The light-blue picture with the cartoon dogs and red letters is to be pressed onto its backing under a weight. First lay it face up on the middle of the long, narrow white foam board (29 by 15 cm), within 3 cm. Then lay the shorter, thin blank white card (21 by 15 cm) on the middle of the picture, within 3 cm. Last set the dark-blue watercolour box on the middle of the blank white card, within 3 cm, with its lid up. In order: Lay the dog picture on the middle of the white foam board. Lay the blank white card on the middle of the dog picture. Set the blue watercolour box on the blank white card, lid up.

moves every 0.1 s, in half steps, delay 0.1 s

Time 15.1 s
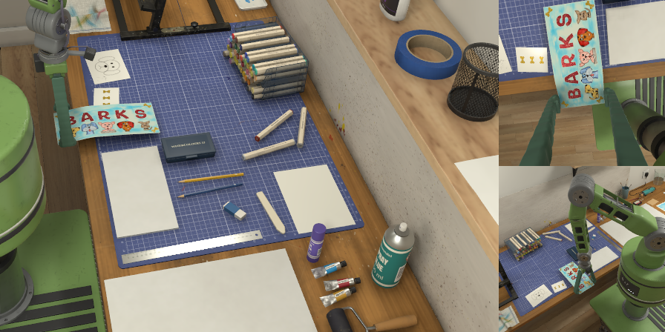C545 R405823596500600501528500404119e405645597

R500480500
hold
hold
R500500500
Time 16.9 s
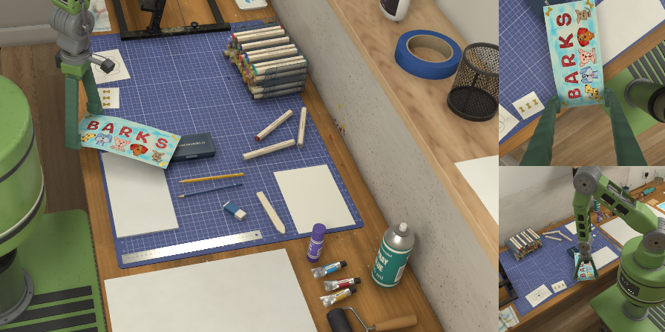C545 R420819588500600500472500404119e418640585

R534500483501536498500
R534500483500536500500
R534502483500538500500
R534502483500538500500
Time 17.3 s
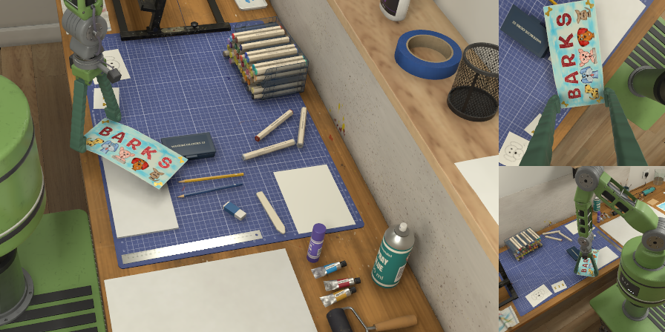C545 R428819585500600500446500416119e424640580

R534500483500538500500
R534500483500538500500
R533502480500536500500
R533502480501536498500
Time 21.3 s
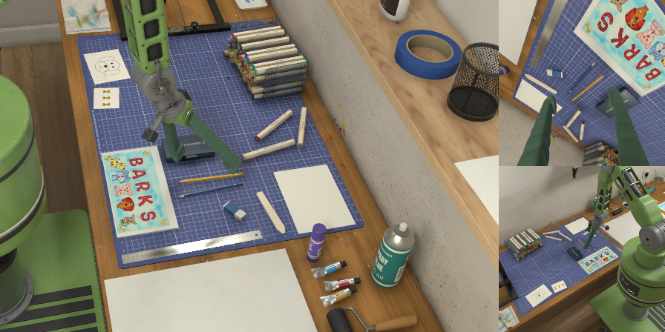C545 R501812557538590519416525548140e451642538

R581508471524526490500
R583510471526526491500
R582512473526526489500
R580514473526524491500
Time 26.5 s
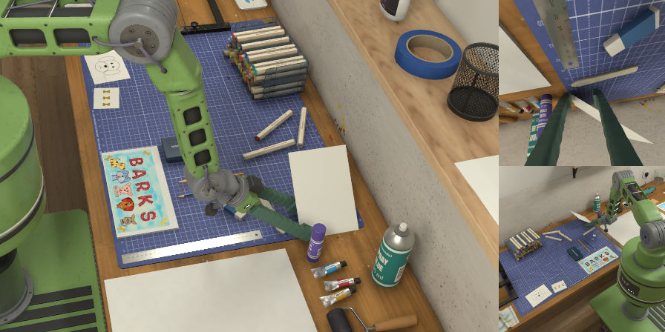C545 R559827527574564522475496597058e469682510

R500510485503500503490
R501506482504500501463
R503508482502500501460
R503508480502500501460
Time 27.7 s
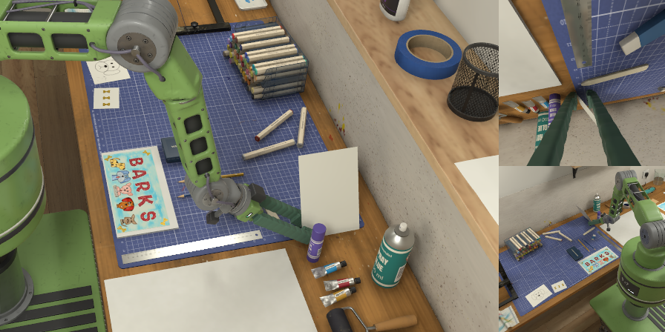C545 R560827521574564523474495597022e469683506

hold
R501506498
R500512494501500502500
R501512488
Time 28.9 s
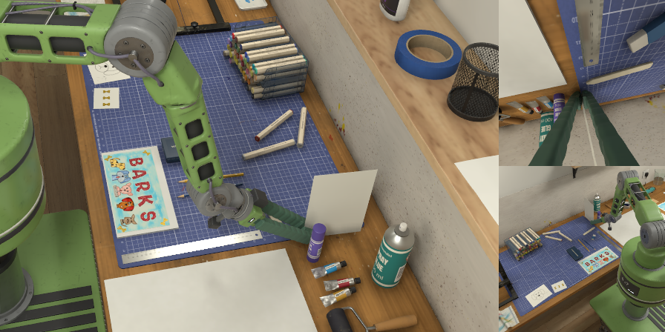C545 R561827518573564525474492596000e469683503

hold
hold
hold
hold
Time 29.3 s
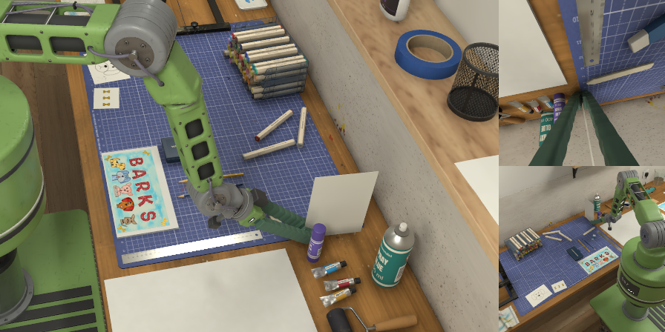C545 R561827518573564524474493596000e469683503

hold
hold
hold
hold
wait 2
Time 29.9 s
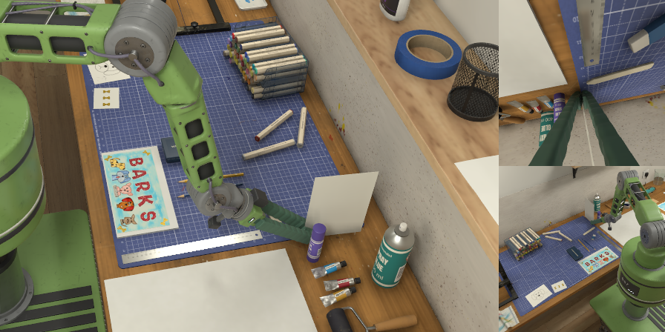C545 R561827518573564524474493596000e469683503

hold
hold
hold
hold
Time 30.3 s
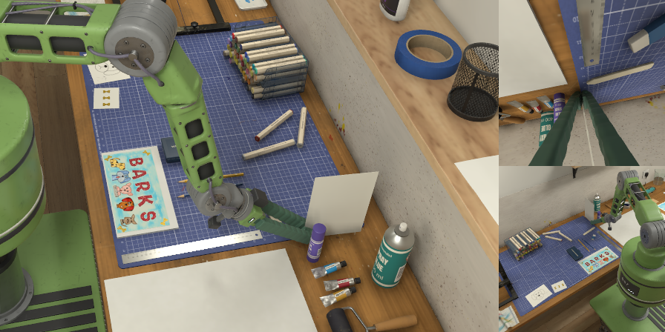C545 R561827518573564524474493596000e469683503

hold
hold
hold
hold
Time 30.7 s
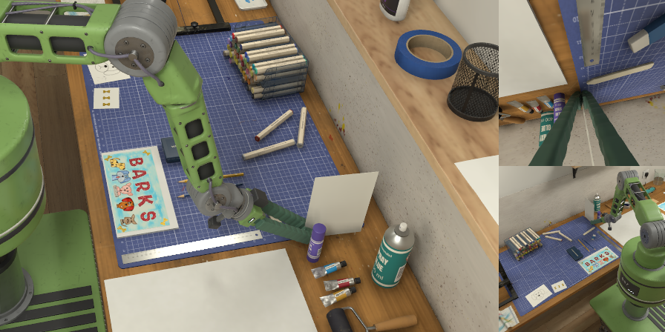C545 R561827518573564524474493596000e469683503

hold
hold
hold
hold
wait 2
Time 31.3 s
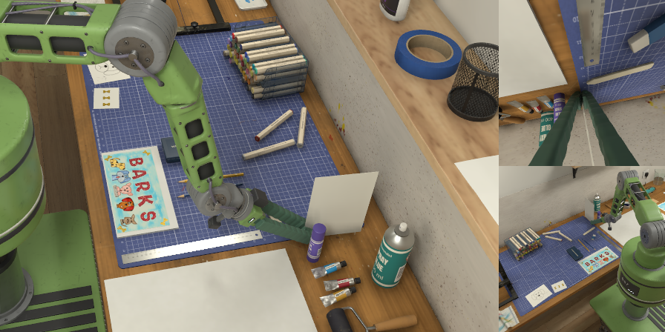C545 R561827518573564524474493596000e469683503

hold
hold
hold
hold
hold
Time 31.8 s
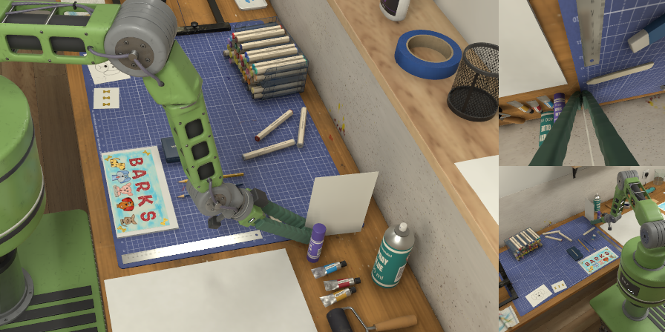C545 R561827518573564524474493596000e469683503

hold
R496494505
R494484507
R487466509
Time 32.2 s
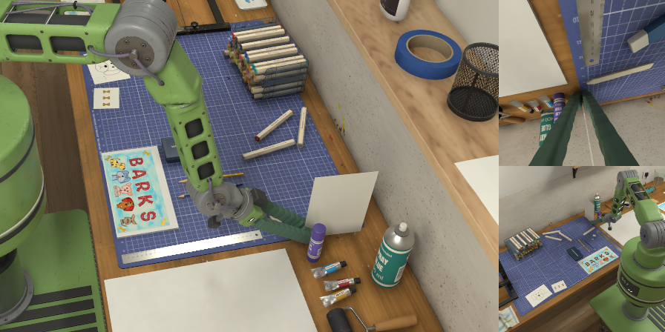C545 R561826518573564524474493596000e468683503

R482454505
R485450502
R485452502500500500500
R487464503
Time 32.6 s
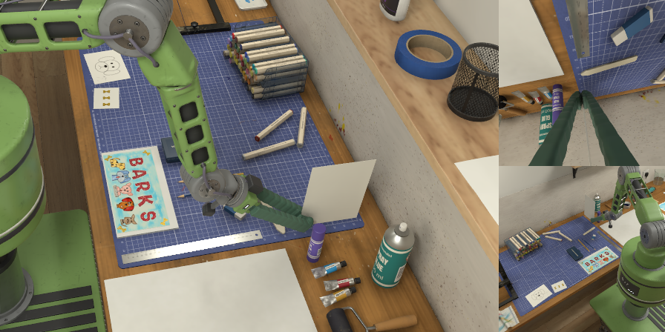C545 R557817520573564524474493596000e467673504

R493478502
R498490501
hold
hold
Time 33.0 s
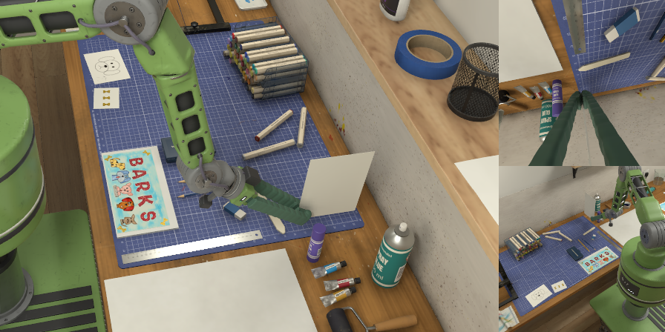C545 R555812520573564524474493596000e465668504

hold
hold
hold
hold
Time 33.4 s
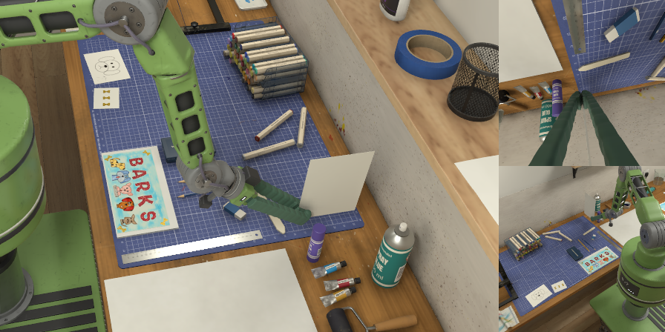C545 R555812520573564524474493596000e465668504

hold
hold
hold
hold
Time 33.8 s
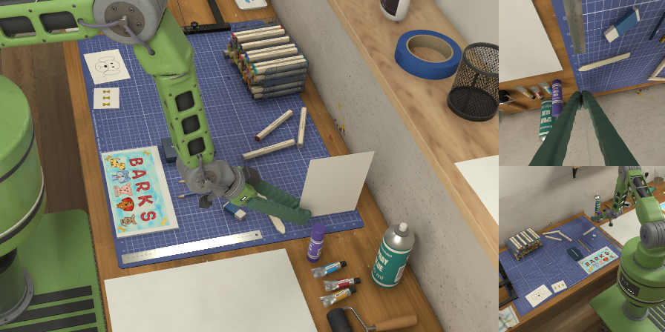C545 R555812520573564524474493596000e465668504

hold
hold
R495496505499504504500
R485490508500506508500
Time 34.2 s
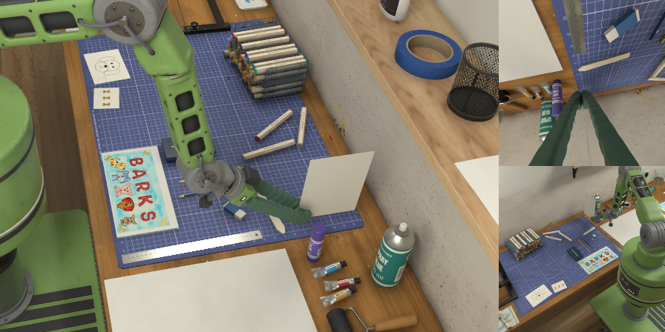C545 R555812520573564524475493597000e465668504

R472480517500512516500
R462472525500518523500
R455464529499522527500
R450462530500524529500
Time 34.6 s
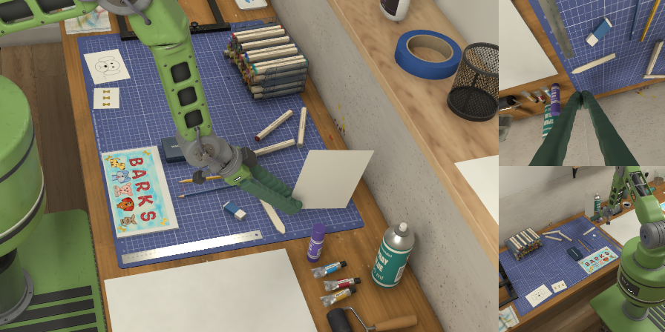C545 R548807524566573516486491599000e462658511

R448460531502524530500
R448462531505526528500
R450462532507526527500
R450464530509526526500
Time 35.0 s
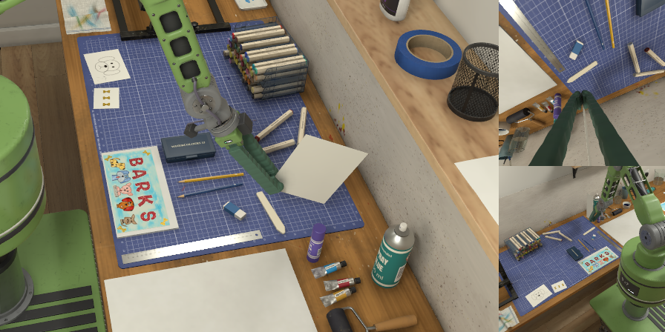C545 R536797532550586506510487599000e451639523

R451466528509526526500
R453470526510526524500
R455472529510526524500
R456476531512526524500
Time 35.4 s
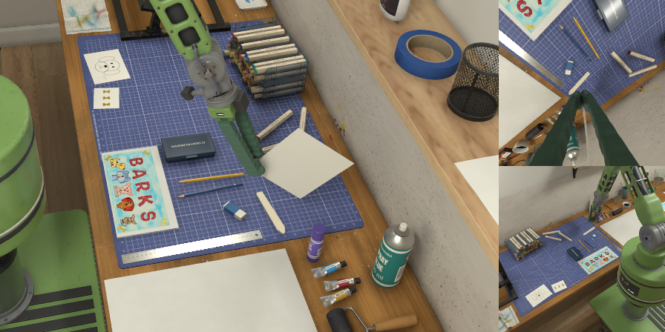C545 R526791536538593504530483594000e446633526

R456478529512526524500
R457480527512526524500
R458484525509526526500
R460486524509526526500
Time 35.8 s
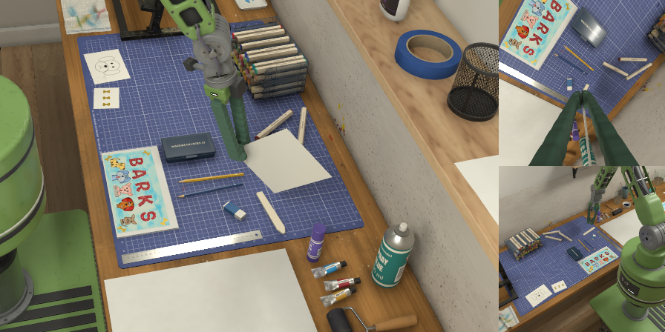C545 R516786543522597506551483584000e442628528

R462488525509526526500
R461492522509524526500
R461496522508524525500
R461498522507526527500
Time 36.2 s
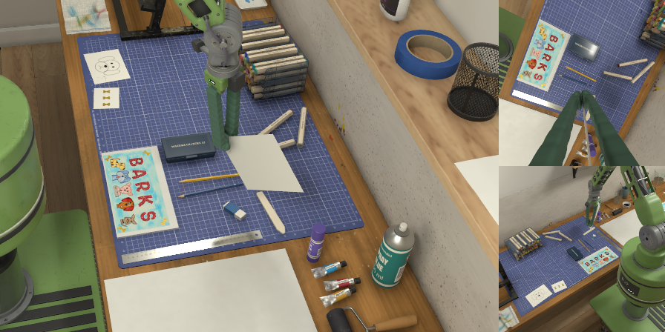C545 R507784548504599510570490571000e442628529

R461500522507524527500
R463502521507524527500
R463504521506524529500
R463508521506522529500
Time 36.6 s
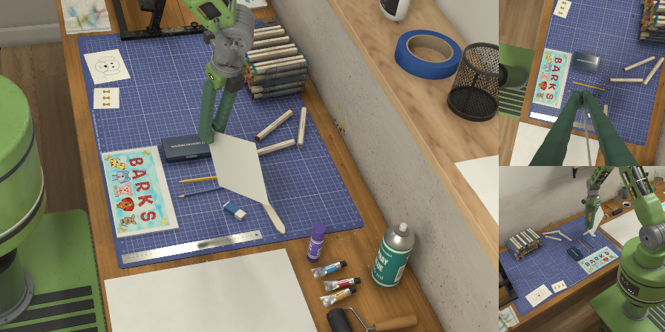C545 R499784553487598515583503556000e445632530

R465510521505522528500
R465510521504522530500
R463512521504520530500
R464516519504518530500
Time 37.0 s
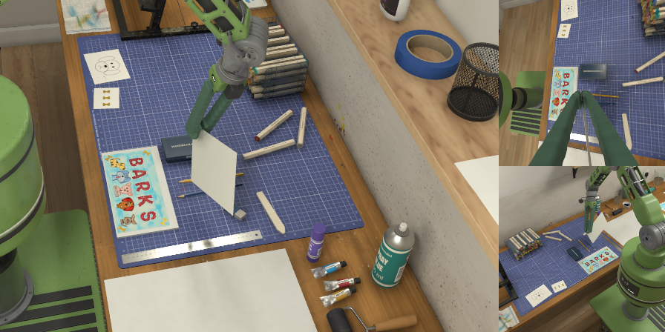C545 R491786558468592522588521542000e450639530

R465516519503518532500
R465518521502520532500
R465520521502518532500
R465518521502516532500
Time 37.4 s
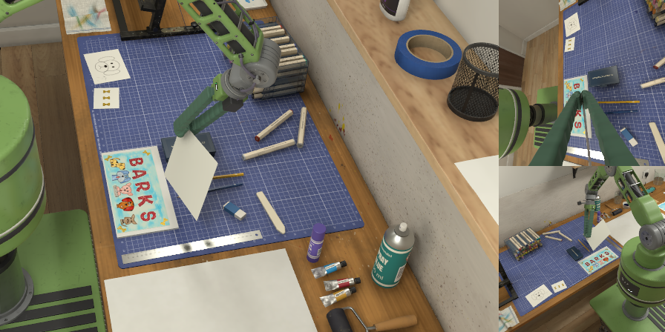C545 R483790562450582529586542530000e457650529

R465520519502516532500
R465522519501516534500
R465524519501514534500
R467524522501512534500
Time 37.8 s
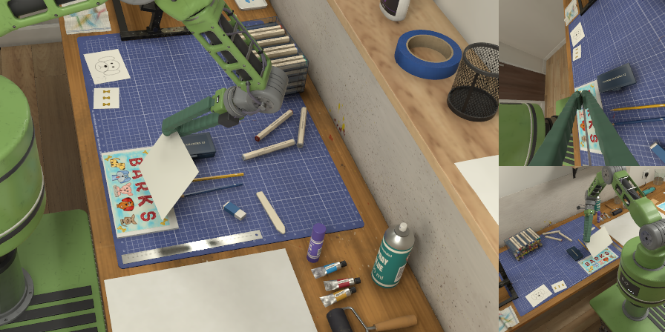C545 R475794567435567535576562520000e464664529

R465526521500512535500
R465526521500512535500
R468528518500510531500
R471530515501508527500
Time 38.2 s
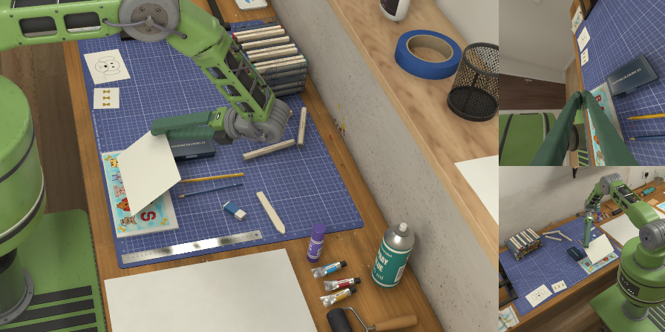C545 R468800571423549541558580514000e469684530

R478530512500506521500
R487532509501504513500
R495532505500502506500
R498534501
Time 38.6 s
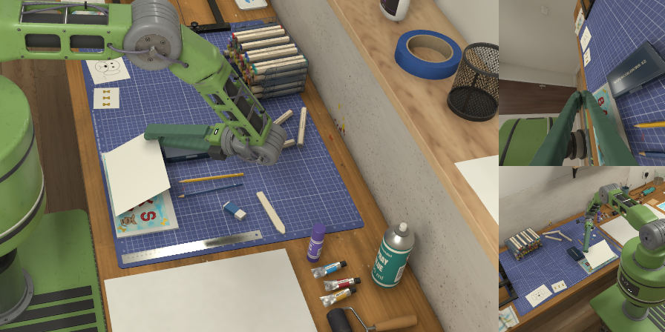C545 R463807574418537544547587513000e470700530

R500530500
R500524500501500498540
R500514500501500498540
R500506500498500499540
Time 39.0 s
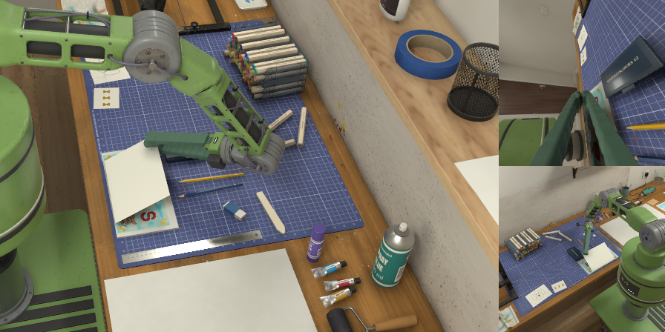C545 R463813574418537544546588513000e470708530

R500500500498500499540
R500500500500500500540
R500500500500500500540
R500500500500500500532
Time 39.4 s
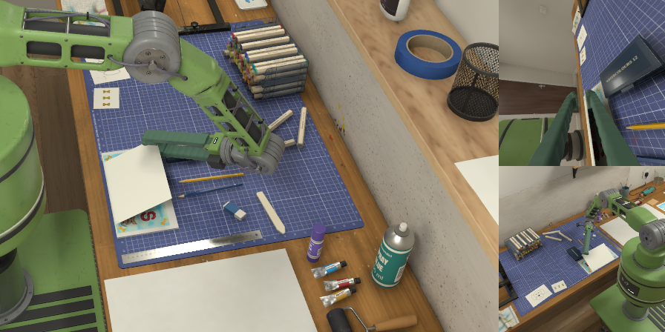C545 R463813574418537544546588512026e470708530

hold
hold
hold
hold
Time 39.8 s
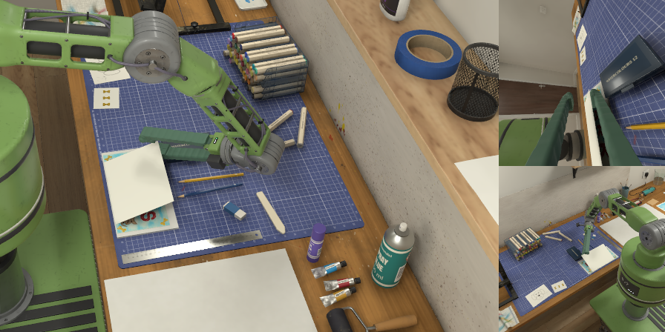C545 R463813574418537543546588512051e470708530

hold
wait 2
R508500502501500496500
R517502505503500490500
R533502509504500485500
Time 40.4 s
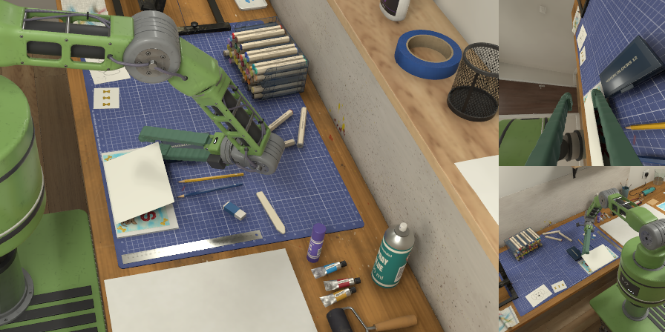C545 R465813574419539544548587513054e470707530

R540500511506496479500
R533494509505488474500
R518490509504480472500
R512488508504476472500
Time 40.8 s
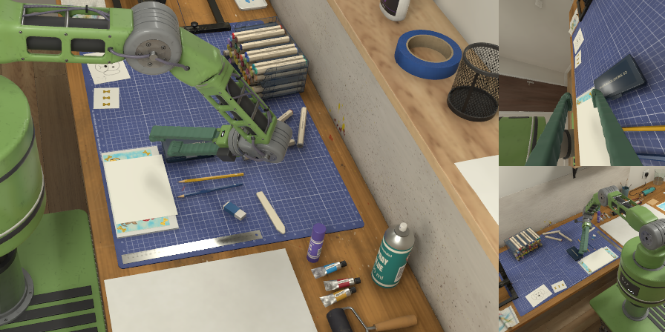C545 R471813576423548542559579518054e470702532

R510488507505476474504
R509490507505474476500
R509494507503474476509
R510496507505474476500
